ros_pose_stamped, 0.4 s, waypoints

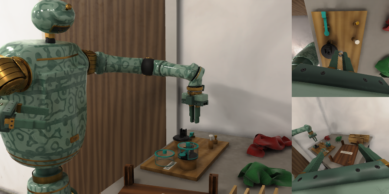R 318 -367 319, 79 58 -20, 58 -81 -4, 110. L 563 327 146, 1 -1 -100, 93 -37 1, 15. Base. Camera 891 -1030 544, -37 90 -20, 93 38 -2
right_pose: {position: {x: 0.3184, y: -0.3672, z: 0.3187}, orientation: {x: -0.740, y: -0.224, z: -0.599, w: 0.207}}
right_gripper: {position: 0.1100}
left_pose: {position: {x: 0.5634, y: 0.3267, z: 0.1459}, orientation: {x: 0.827, y: 0.562, z: 0.004, w: 0.006}}
left_gripper: {position: 0.0147}
base: {forward: 0.0000, left: 0.0000, turn_left: 0.000}

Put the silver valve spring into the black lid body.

right_pose: {position: {x: 0.3184, y: -0.3673, z: 0.3187}, orientation: {x: -0.741, y: -0.224, z: -0.599, w: 0.207}}
left_pose: {position: {x: 0.5192, y: 0.3019, z: 0.1649}, orientation: {x: 0.766, y: 0.643, z: 0.000, w: 0.004}}
left_gripper: {position: 0.0109}
base: {forward: 0.0000, left: 0.0001, turn_left: 0.000}
